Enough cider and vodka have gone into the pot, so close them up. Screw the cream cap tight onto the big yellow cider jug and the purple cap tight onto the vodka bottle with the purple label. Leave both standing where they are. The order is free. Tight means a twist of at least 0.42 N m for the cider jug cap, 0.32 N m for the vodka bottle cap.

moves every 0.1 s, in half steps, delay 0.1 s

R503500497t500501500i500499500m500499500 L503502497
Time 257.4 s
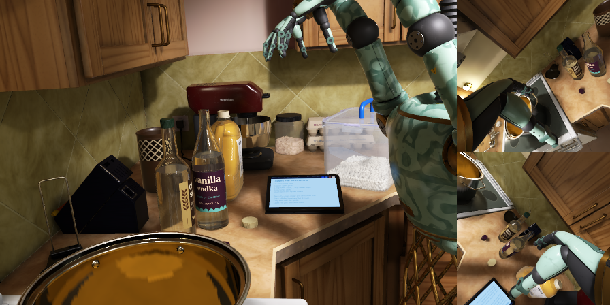C516 R537519542500600500400501496081t513490603i518589604m503590605e578508507 L537513463500600500600500504080t513510603i518411604m503411605e584509433

R499506498498502501500t500509501i500491501m500491500
R492518500495504503500t500511501i500487501m500488500
R485532500491506504500t500513501i500488501m500488500
R479542501486508505500t500505500i500495500m500495500
R472554503484512508500t500505500i500497500m500495500
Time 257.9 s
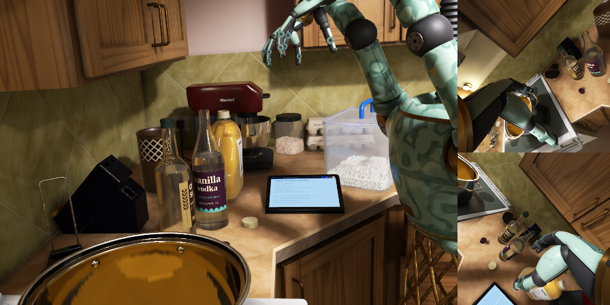C516 R533526542498600493400498500061t513502605i518575606m503577605e575509505 L537513463500600500600500504080t513510603i518411604m503411605e584510434

R466568504481514510500t500506500i500497500m500498500
R460578502477516511500t501517500i500489500m500494500
R459584500475518510500t500505500i500497500m500498500
R458588496474518512500t500497500i500502500m500499500
R459590492474518512500m500501500 L505502495
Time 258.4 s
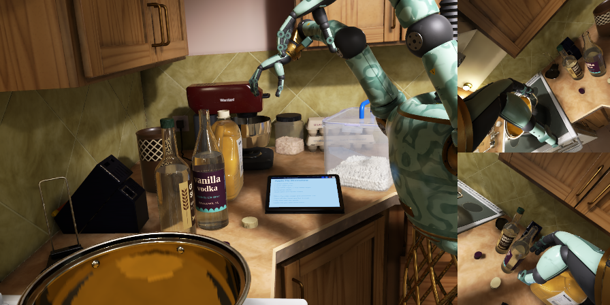C516 R522545543487596474402491515045t513513605i518569606m503573605e569512502 L537513463500600500600500504080t513510603i518411604m503411605e584510434

R462590486474518512500
R464590481474518512500t500497500
R467590475472518512500
R470590470472518512500
R472588462474518512500
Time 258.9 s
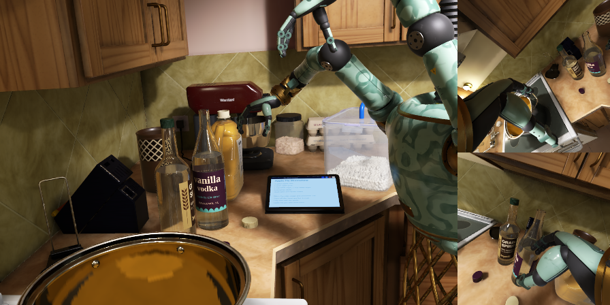C516 R509573536469582452408487536056t513505605i518573606m503573605e559520503 L537513463500600500600500504080t513510603i518411604m503411605e584509433

R476586455474518512500
R482584448472518512500e464546495
R485582443473518510500
R487576443477518511500
R490572448477516511500
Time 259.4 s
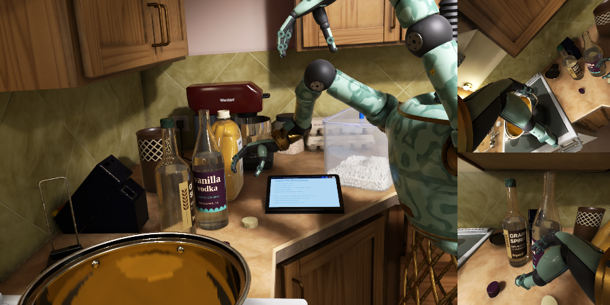C516 R503596522453564440417490555056t513505605i518573606m503573605e551532502 L537513463500600500600500504080t513510603i518411604m503411605e584510434

R491568452479514511500
R490562458479514509500
R491556463482512508500e480556497
R492552467484510506500e484556498
R494548474486510507500e487550501
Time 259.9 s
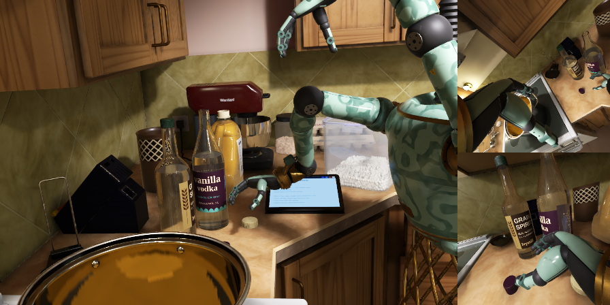C516 R500613510440548435425495566056t513505605i518573606m503573605e545547502 L537513463500600500600500504080t513510603i518411604m503411605e584510434

R495542478488510505500e491546502
R496536483491508504500e493540502
R495532488491506504500e495536503
R496526493493504502500
R500518494495502503500
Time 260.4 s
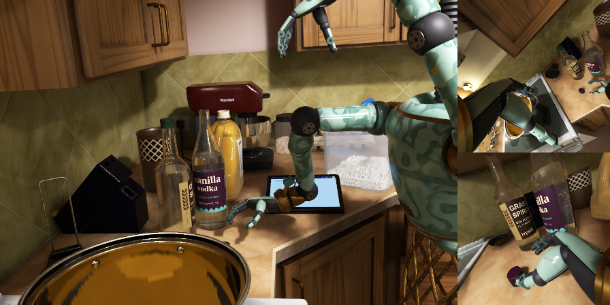C516 R498623507434539436430499571056t513505605i518573606m503573605e543558502 L537513463500600500600500504080t513510603i518411604m503411605e585509433

R501510496
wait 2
R503498497
hold
R503498497
R503498495
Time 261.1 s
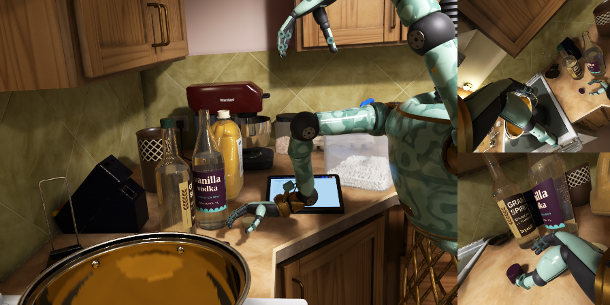C516 R498624506434538435430499572056t513505605i518573606m503573605e543559503 L537513463500600500600500504080t513510603i518411604m503411605e585509433

hold
hold
hold
R496504491
R488510483
R481514477
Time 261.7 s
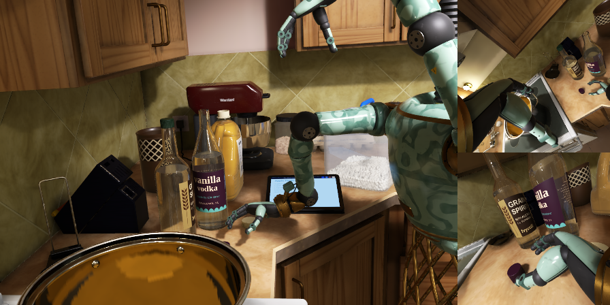C516 R497625505434537435430499572056t513505605i518573606m503573605e543560502 L537513463500600500600500504080t513510603i518411604m503411605e585509433

R478518474
R477520476
R481518477
R486516482
R489514485
